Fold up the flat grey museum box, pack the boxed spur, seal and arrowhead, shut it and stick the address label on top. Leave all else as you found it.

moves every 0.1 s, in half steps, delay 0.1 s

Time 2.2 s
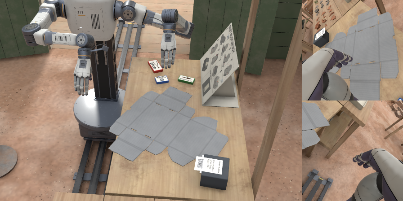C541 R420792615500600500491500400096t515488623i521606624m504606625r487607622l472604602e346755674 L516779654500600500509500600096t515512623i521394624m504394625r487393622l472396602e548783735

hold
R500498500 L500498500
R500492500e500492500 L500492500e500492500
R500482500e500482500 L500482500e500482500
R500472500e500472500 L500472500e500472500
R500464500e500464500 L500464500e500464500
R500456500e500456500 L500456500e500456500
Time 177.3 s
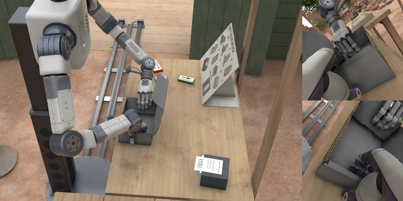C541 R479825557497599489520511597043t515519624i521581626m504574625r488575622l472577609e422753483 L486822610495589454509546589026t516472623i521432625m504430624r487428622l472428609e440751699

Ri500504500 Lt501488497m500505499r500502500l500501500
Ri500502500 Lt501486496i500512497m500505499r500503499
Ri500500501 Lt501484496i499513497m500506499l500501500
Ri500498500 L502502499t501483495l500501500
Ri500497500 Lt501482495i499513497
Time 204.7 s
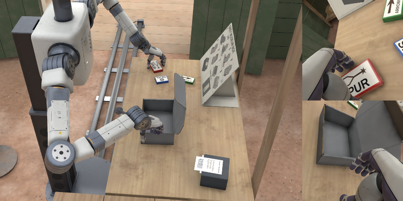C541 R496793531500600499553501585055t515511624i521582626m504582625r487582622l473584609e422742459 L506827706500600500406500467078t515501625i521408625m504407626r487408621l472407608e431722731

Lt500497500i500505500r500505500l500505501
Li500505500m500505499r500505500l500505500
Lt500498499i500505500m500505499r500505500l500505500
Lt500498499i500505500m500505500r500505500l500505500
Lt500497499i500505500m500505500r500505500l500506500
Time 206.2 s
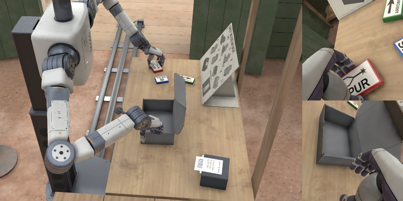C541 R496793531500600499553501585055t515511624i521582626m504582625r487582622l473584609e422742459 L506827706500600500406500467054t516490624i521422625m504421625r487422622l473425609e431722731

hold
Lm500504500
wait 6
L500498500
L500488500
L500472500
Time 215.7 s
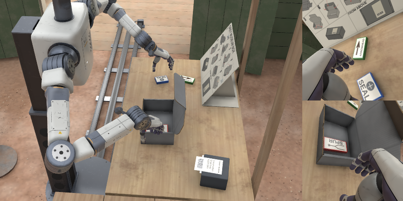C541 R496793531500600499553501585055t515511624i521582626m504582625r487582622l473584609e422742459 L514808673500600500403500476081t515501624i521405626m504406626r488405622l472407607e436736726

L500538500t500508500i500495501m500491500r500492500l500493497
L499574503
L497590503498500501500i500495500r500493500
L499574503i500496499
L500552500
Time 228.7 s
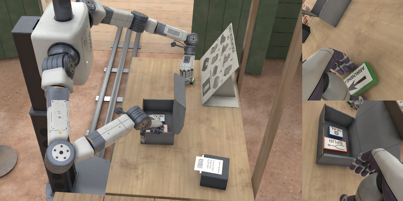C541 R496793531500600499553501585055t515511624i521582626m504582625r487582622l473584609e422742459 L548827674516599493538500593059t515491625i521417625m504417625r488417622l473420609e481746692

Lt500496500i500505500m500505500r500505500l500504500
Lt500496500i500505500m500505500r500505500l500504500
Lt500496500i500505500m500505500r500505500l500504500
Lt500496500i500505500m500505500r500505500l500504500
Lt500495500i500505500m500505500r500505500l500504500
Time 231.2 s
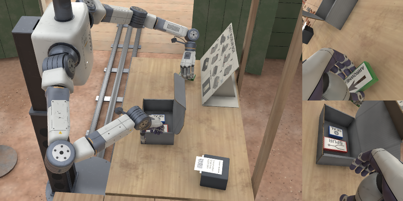C541 R496793531500600499553501585055t515511624i521582626m504582625r487582622l473584609e422742459 L549817674516599493538500593041t516483624i521427625m504427625r488429621l472431609e478741699

L434430438500490500500
L415458416498486501500e433476564
L404478401498484501500e442480551
L403484395498484501500e454480539
L407488391498486501500
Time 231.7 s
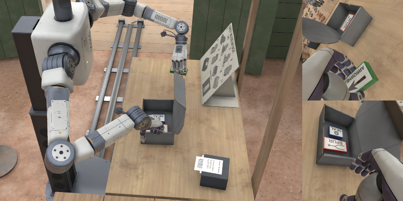C541 R496793531500600499553501585055t515511624i521582626m504582625r487582622l473584609e422742459 L531801657517599496528499596041t515483624i521427625m504427625r488429621l472431609e462733717

L412490386498486501500
L421492382498486501500
L431494380498486501500
L448498374498486501500
L463500367498488501500
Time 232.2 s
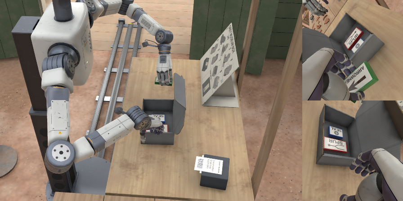C541 R496793531500600499553501585055t515511624i521582626m504582625r487582622l473584609e422742459 L512799629517599498516500599041t515483624i521427625m504427625r488429621l472431609e463736715

L475502366500490500500
L479502364500490500500
L483506363500490500500e564546409
L485508364498492501500
L488512365498492501500
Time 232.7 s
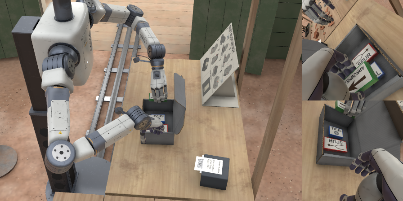C541 R496793531500600499553501585055t515511624i521582626m504582625r487582622l473584609e422742459 L506800596517599499508500600041t515483624i521427625m504427625r488429621l472431609e478747695

L489512366500494500500
L490510399499496498500
L495504447499498498500
hold
L500500504
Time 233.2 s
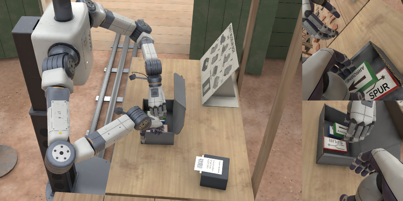C541 R496793531500600499553501585055t515511624i521582626m504582625r487582622l473584609e422742459 L504802573517599500504500600041t515483624i521427625m504427625r488429621l472431609e484754678

hold
hold
L502536499
L500572500
L499590503
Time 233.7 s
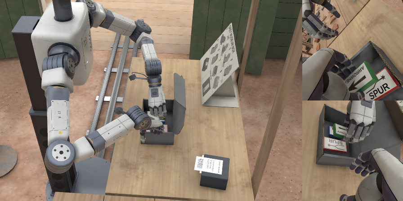C541 R496793531500600499553501585055t515511624i521582626m504582625r487582622l473584609e422742459 L505803574517598499504500600041t515483624i521427625m504427625r488429621l472431609e483754678

L499580503
L501558502
L500538500
L500518500
hold
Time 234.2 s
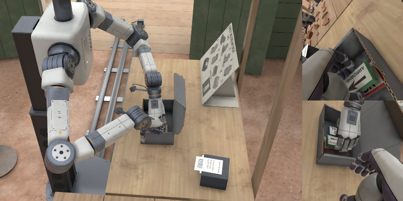C541 R496793531500600499553501585055t515511624i521582626m504582625r487582622l473584609e422742459 L504821574517599499504500600041t515483624i521427625m504427625r488429621l472431609e479761677

L500500500
hold
hold
R502494495501510506500t500504500i500499500m500499500r500495500l500495500 Lt500494499i500504499m500502499r500501500
R503490488503520512500t501514499i500493499m500497499 Lt499500500i500501500m500501500r500501500
R508486483506526517500t500504500i500498500m500499500 L500496500t500502500i500498500m500498500r500498500l500498500
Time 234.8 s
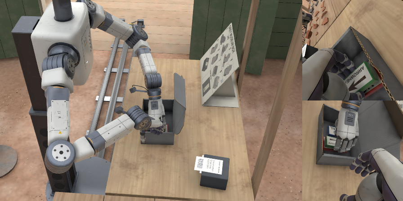C541 R496792530496600500558502582050t515516624i521580626m504581625r487578622l473580609e422742458 L504821574517599499504500600042t515484624i521427625m504427625r488429622l472431609e479761677

R508488483508526516500t501514498i500492499m500495499l500499500 L500488500t500504500i500495500m500495500r500495500l500495500
R508488485508526516500t499497500i500499500m500497500 L500464500t500509500i500487500m500489500r500486500l500484500
R509488487509526515500t499497501 L502438499t500512500i500485500m500486500r500484500l500482500
R510486489509526515500t499493501 L502422499t500508500i500489500l501487500
R512488488509526515500m500500501 L500424509
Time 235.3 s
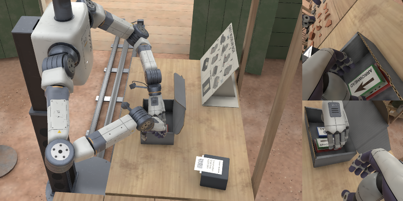C541 R497789527485598508572505569042t515519624i521576625m504577625r487577622l473579609e422740458 L504813574517598499504500600065t515494625i521413626m504415625r488414622l472413610e480759677

R512488488509526514500i500501500 L492442550502496504500l500497499e501466550
R513488490510528513500 L488462598503490505500e478462590
R514488491510528513500 L487472629503480512500e457458612
R514488491512528512500 L492470636501470517500
R514488491512526512500 L498466629502460523500t500499500
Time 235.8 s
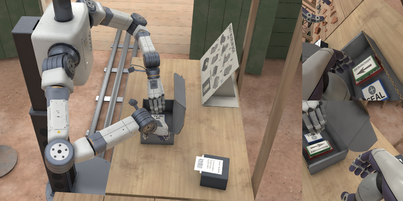C541 R500786525476595522586510550045t515517624i521577625m504577626r487577622l473579609e422740458 L502800595511599502492499600070t515496624i521411626m504411625r488411622l472409609e475749697

R515490491512526512500 L503466626502452528500
R517492490514526511500 L507464614501450530500
R518490492514528511500 L512464607499446531500
R517490494513528509500 L516464592495446531500
R519490493513528509500 L521466583492444530500
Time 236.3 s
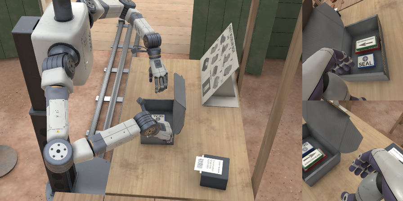C541 R504783524475589539594514531045t515517624i521577625m504577626r487577622l473579609e421739457 L503792623486599500453493588069t515495624i521411626m504411625r488411622l472409609e461736717

R519492493515526508500 L524470570489444529500
R519492493515526508500 L527472563487444528500
R520494495514528507500 L530474555486444526500
R521492497514528507500 L531476547482446524500
R522492499516528506500 L530478541481446522500
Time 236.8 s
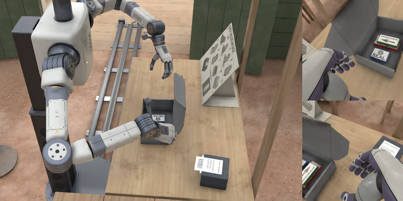C541 R509781523480582554598518510045t515517624i521577625m504577626r487577622l473579609e421740457 L509784636469592478420487559069t515495624i521411626m504411625r488411622l472409609e451728724

R523492498516526506500 L529480535479444521500
R527494501515526504500 L531482525478444519500
R530494504515528504500 L534484515476444515500e483480510
R535494508516528501500 L539486504475446514500
R538494511516528501500 L545488497475444512500
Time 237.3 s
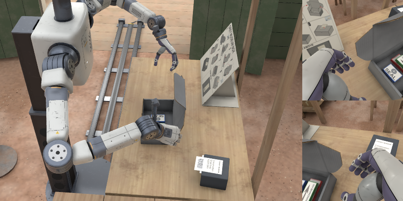C541 R516779524491573568597521491045t515517624i521577625m504577626r487577622l473579609e421743459 L517780641473580447404481520069t515495624i521411626m504411625r488411622l472409609e446724727

R542494514516528501500 L551490487474444510500
R545494517516528501500 L555492481472444506500
R549494519516528501500 L559492470471444505500
R549496519515526500500 L557494467472446502500
R533498513511518499500 L539496475481462502500
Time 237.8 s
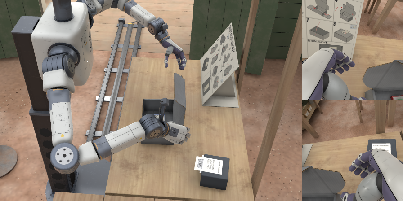C541 R528777529507563577593525472045t515517624i521577625m504577626r487577622l473579609e426751464 L531777635499565424405476481069t515495624i521411626m504411625r488411622l472409609e449730725

L519498489491482500500
L504498498
hold
hold
R502512514t500505500i500496500m500495500r500494500l500495500 L500512487t500495500i500504500m500505500r500505500l500506501
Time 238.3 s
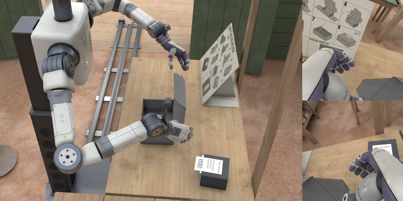C541 R530777529510561579592525469045t515517624i521577625m504577626r487577622l473579609e427752465 L533776633505561421407475474069t515495624i521411626m504411625r488411622l472409609e450732724

R505522529 L502524471
R504530538500498500500i500496500m500494500r500494500l500495500 L501530460t500495500i500504500m500505500r500505500l500506500
R505528535t500504500i500496500m500494500r500494500l500495500 L502530462t500495500i500504500m500505500r500505500l500504500
R505530535t500504500i500496500m500494500r500494500l500495500 L503528463500498500500t500496500i500504500m500505500r500505500l500504500
R505528535i500496500m500494500r500494500l500495500 L502528466t500496500i500504500m500505500r500505500l500505500
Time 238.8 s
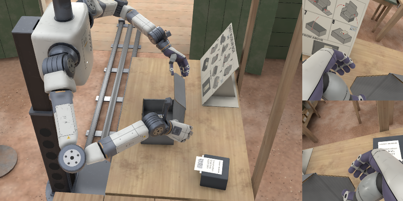C541 R531783537509561578592525470031t515523624i521571625m504568626r487568622l473571609e429758470 L534783625505561421407475474055t515488624i521417626m504419625r488419622l472418609e453740719

R503518525t500504500i500496500m500494500r500494500l500495500 L500518476t500496500i500505500m500505500r500505500
R501508511t500504500i500496500m500494500r500494500l500495500 Lt500496500i500505500m500505500r500505500l500504500
Rt500504500i500496500m500494500r500494500l500495500 Lt500496500i500505500m500505500r500505500l500505500
Rt500504500i500496500m500494500r500494500l500495500 Lt500496500i500505500m500505500r500505500l500505500
Rt500505500i500496500m500494499r500494499l500495500 Lt500496500i500505500m500505500r500505500l500505500
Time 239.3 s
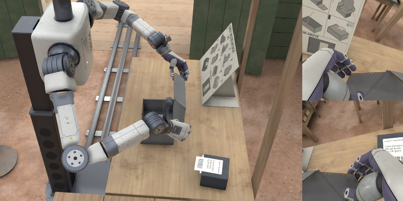C541 R531785540509561578592525470020t515528624i521565625m504560626r487560622l473565609e430760472 L534785622506561421407475474043t515483624i521423626m504426625r488425622l472424609e454743717

Ri500496500m500494499r500494499l500495500 Lt500496500i500506500m500505500r500505500l500505500
Rt500505500i500496500m500494500r500494500l500495500 Lt500496500i500506500m500505500r500505500l500505500
Rt500505500i500496500m500495500l500495500 Lt500496500i500506500m500505500r500505500l500505500
Rt500505500i500496500m500496500r500501500l500495500 L500500500t499496500i500506500m500505500r499505500l500505500
Rt500503500i500495500m500499500l500495500 Lt499495500i500506500m500505500r499505500l500505500
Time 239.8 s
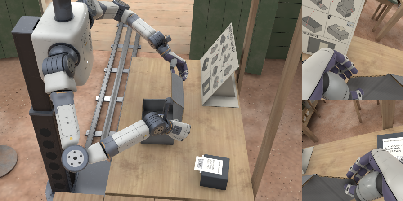C541 R531785540509561578592525470006t515534625i521559625m504552626r487553622l472556609e430760472 L534785622506562421407475474028t515477624i521433626m504434625r488434622l472432609e454743717

Rt500500499i500495500 Lt500495500i500506500m500505500r500505500l500505500
Ri500495500 Lt500495500i500506500m500505500r500505500l500506500
Rt500499500i500495500 Lt500495500i500506500m500505500r500505500l500506500
Rt500504500i500499500m500498499r500499500l500497500 Lt500495500i500506500m500505500r500505500l500506500
Rt501509498i500498498m501496498 Lt500495500i500506500m500505500r500505500l501506500
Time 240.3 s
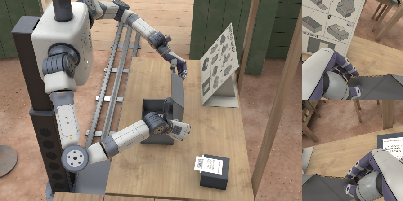C541 R531785540509561578592525470003t515534624i521552626m504553626r487555622l472552609e430760472 L534785622506562421407475474013t515470625i521442626m504442625r487441622l472441609e454743717

Rt501513496i500497498m501495498r501498499 Lt500495500i500506500m500505500r500505500l501506500
Lt500495500i500506500m500505500r500503500
Rm500494497l500499500 Lt500495500m500505500r500500499
Ri499497499 Lt500494500r500499500l500501500
Lt500496499i500503499m500501499r500501500l500504500
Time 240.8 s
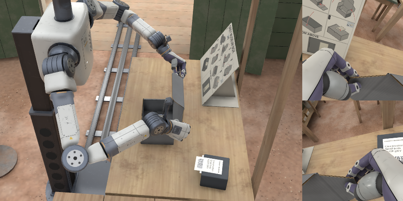C541 R531785540509561578592525470000t515537624i521551624m504552626r488554621l472550609e430760472 L534785622506562421407475474001t515464625i521449626m504447626r487444621l473447609e454743717

Lt501493497i500505498m500502498r500501500
Lt501489495i499507497m500504497r500502499
Lr501502499
Lt501488497i499507498m500505498
Lt501489497r500501500
R494498501498506501500 L496498500503494501500
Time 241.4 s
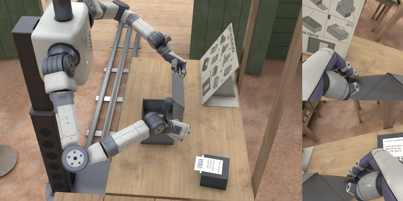C541 R531785540509561578592525470000t515537624i520551624m504552626r488554621l472549609e430760472 L534785622506562421407475474000t515463624i520450625m504447625r488445621l473451609e454743717

R484496503496518500500 L486496498504484500500
R474494506493528499500r499500500 L477494493508476498500
R469492510492532497500 L473492490507472497500
R469490514491532495500 L474492486508470494500
R472492520493532494500 L474492481506470493500
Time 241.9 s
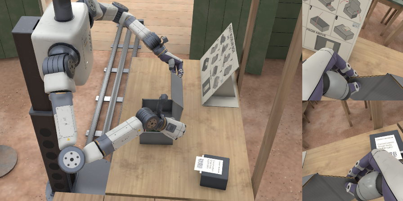C541 R527784540523565572585522453000t514538624i520551624m504553626r487554621l472549609e424765474 L530784622519565426412478458000t514463624i520450625m503447626r487445622l473451609e452749715

R472494524494532492500 L472494478505470491500e502546466
R471496529495532489500 L472496473504472489500
R470498530495532489500 L470496470506472489500
R470500531495534489500t502508498i500495498r501499500e475552569 L470500468505472487500
R473504532494534487500 L471504467502470486500
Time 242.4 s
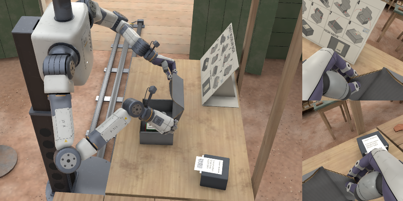C541 R521783545546566559571513431000t515538623i520553625m504551625r487554621l472549609e418777487 L525783618541566437423487437000t515462624i521448626m504449625r487446621l473451609e452761706

R475506536495534485500 L473508466501470484500m501502499r500501500
R476510538497532484500 L475510465501470484500
R477514537498532481500t499508497i500493497m500498499 L479514464503470483500m501500500e496560425
R480518538498532481500 L481518463501470482500e495554423
R483522539499534483500 L482522462501470482500
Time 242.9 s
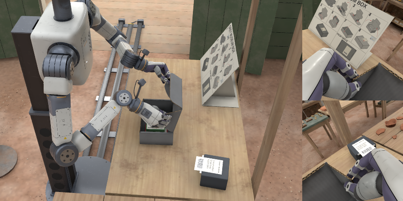C541 R516783551570559541550501413000t517538624i521553625m504550624r488553621l472549609e409787507 L520783612564559452441498419000t517463624i521448626m505450624r487447621l473451609e450775689

R482526533499526483500t498509497i499495498m500499500 L480526467499478483500
R475532523499514483500e457504526 L475532479499488483500e453534465
R470536512498502481500e452492487 L469536490500498480500t497489496m499500500r500501500e442524494
R466538507500496480500e450486473 L467540495500504480500
R469540504498494481500e453484469 L468540497501508482500
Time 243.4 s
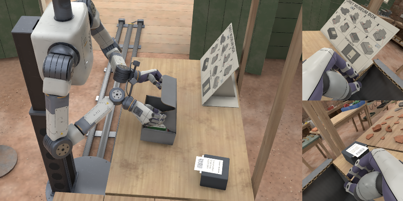C541 R510787555584547529535494407000t516537624i521554625m503551625r488553621l472549609e399788513 L514787609580546461453506412000t517463625i521446627m504449625r487448621l473451609e441782683

R471544505497492484500 L472544497501510484500i499511496m500502499r501501500
R478544504497492488500 L478544499501510488500
R479544503499492494500t497509497i500493498m501497499 L480546500501508493500
R483540501500492496500 L483542501503508497500
R485540500498494496500 L484540499501506497500
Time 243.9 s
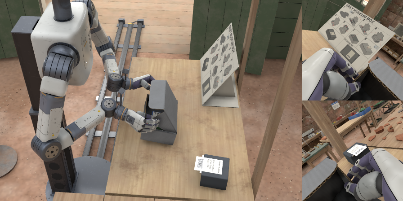C541 R504794555588537531538488408000t516537624i521555625m503551625r488553621l472549609e392785509 L508794609583536458451511414000t515463624i521446627m504449625r488449621l473451609e436781687

R490532502 L490532498
hold
R503510505501498502500
L500508496
hold
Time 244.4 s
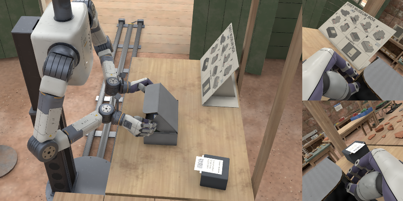C541 R501799555588534532539487409001t514537624i521555625m504552626r488553621l472549609e390784507 L505799610583534456450512414001t514463624i521445627m504449625r488449621l473451609e433781688

Rt500507498i499494498m500497499
Rt500502499i500498499m500499499
Rt500499500i500501500m500501500r500501500l500501500 Lt501490497i500513496
Rt500497500i500503500m500504500r500504500l500504500
Rt500495500i500505500m500506500r500506500l500505500
R501504502t500483500i500515500m500518500r500516500l500522500 L503504497503502501500
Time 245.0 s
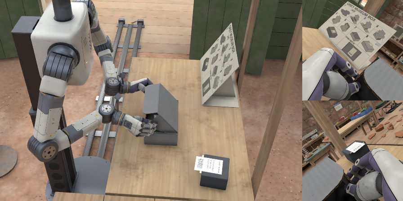C541 R502799555588535533539487409006t514535624i521558626m504554626r488555621l472551609e390784507 L505799610583535456450512414001t515463624i522446627m504449625r488449621l473451609e433781687

Rt501474500i500530498m500529500r500528500l500530501
Rt501471500i500535498m500532500r500532500l499531500
Ri499525498m500522499r500523500l498523498
Rt500490500i499508500m500511499l501513497 L499504498
Rm500504499
